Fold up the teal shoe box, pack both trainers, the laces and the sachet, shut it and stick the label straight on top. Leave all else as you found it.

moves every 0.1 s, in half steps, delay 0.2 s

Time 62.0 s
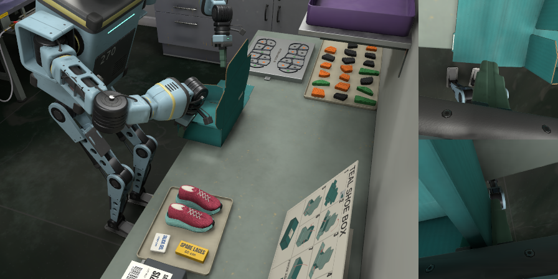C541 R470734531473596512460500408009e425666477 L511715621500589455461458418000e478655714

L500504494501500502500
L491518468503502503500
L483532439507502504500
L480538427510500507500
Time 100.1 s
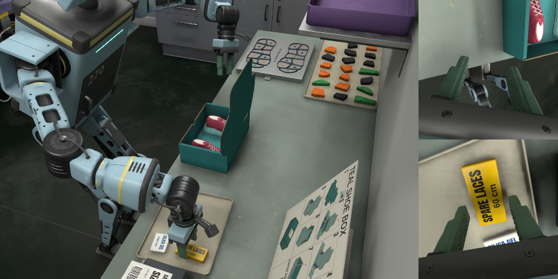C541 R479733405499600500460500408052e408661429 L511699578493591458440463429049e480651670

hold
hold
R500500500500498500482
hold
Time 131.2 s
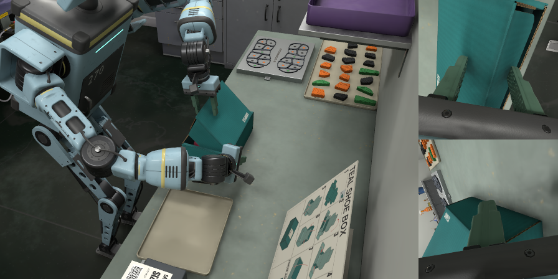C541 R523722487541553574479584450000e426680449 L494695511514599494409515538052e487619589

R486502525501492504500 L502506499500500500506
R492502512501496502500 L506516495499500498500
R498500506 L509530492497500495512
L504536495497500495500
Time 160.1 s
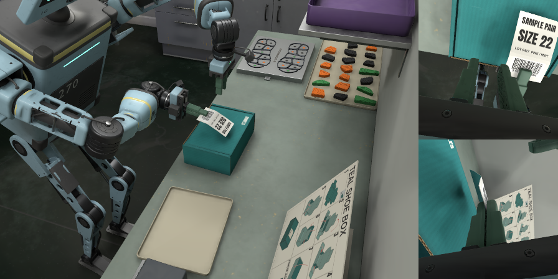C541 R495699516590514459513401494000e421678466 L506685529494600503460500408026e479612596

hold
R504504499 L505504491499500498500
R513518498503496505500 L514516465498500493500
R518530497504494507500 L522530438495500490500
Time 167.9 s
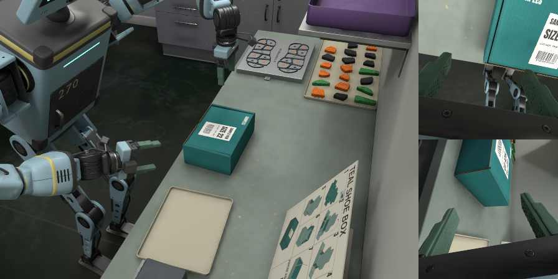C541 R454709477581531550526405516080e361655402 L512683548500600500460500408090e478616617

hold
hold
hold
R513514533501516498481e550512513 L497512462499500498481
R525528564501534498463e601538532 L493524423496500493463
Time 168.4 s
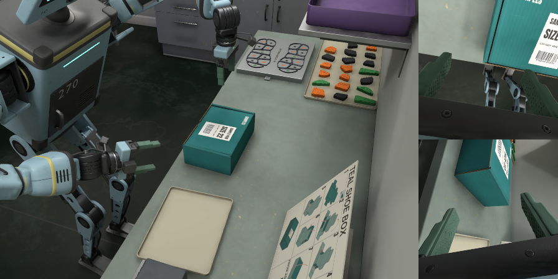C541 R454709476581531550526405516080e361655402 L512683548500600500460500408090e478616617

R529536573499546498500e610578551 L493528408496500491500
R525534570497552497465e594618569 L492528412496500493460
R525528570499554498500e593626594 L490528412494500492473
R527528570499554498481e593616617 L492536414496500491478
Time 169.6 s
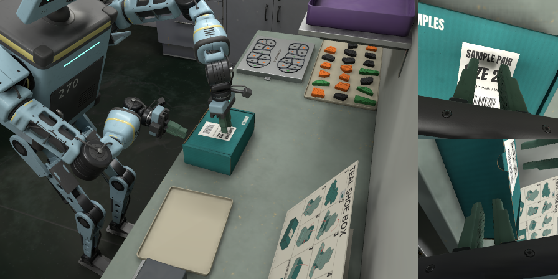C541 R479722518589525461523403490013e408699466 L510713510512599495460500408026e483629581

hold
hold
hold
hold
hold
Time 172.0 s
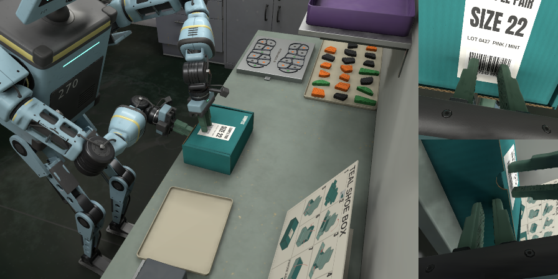C541 R481722518589525461523403490013e409699467 L493715517513599494460500408025e483625588

L501464502501500504500
R498500499500498500500 L504424507502500507509e491464522
R470500504500484500500 L516410523502500507500e489458536
R441500503499468502500 L527422543504500507526
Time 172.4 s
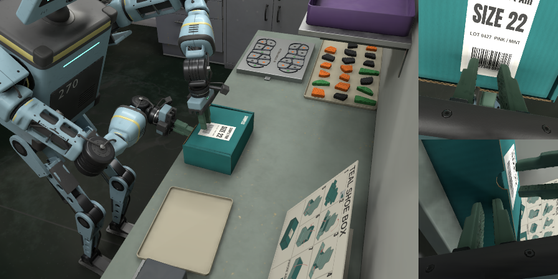C541 R481722518589525462523403490013e409699466 L493707518510599495460500408028e482621591

R441496474499458504500 L537438559504500507500
R452490442499452504510e457452356 L542448569502500507523
R461490426501450502500e444428344 L547458574502500507500
R464486423501450502521e431414353 L547462576504500507522
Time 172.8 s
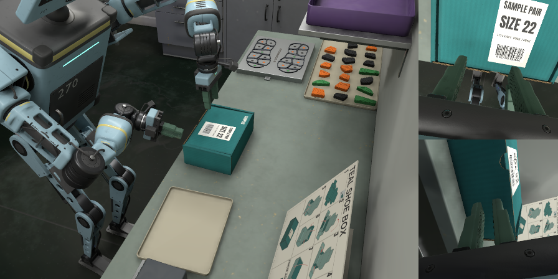C541 R470721513596526489526404498020e402694444 L500693530505600497460499408068e481617604

R466482425501450504500 L546464578504500507500
R467478428501450504522 L543468573505500506500e489498545
R469472428501450504500 L527480543
R469470428501452502525e394414427 L509494513
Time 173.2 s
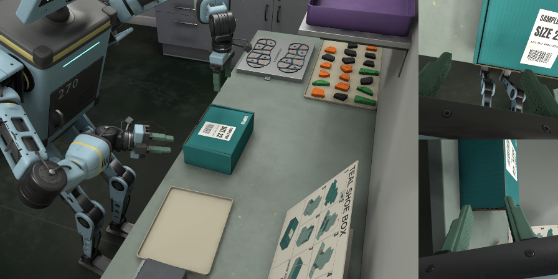C541 R462717496592529525528404508055e385675415 L511685547500600499460499408090e479617617

R465468421501464502500e394432448
R465466421499478502500
R478476448
R493492481
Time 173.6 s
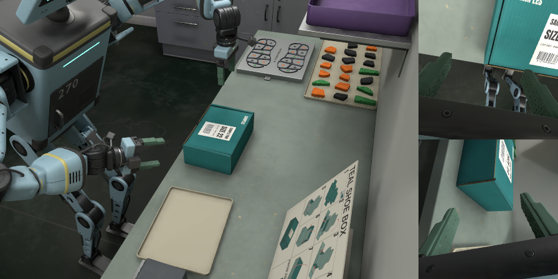C541 R455710479582531548527405515080e361660403 L512684549500600500460500408090e478617618

R501500498
hold
hold
hold
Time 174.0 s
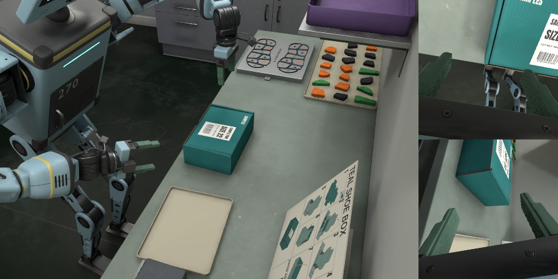C541 R454709477582531549526405516080e358659402 L512684549500600500460500408090e478617617

hold
hold
hold
hold
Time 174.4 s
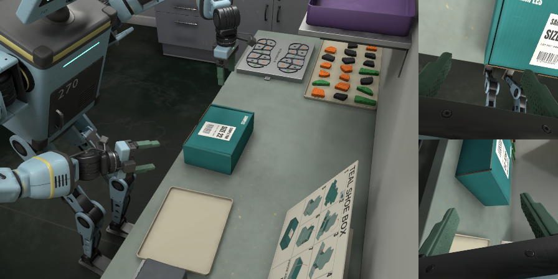C541 R454709477582531549526405516080e358659402 L512684549500600500460500408090e478617617

hold
hold
hold
hold
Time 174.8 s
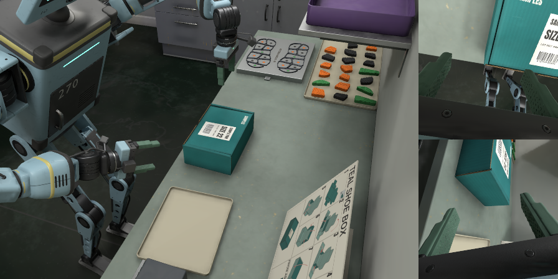C541 R454709477582531549526405516080e358659402 L512684549500600500460500408090e478617617

done
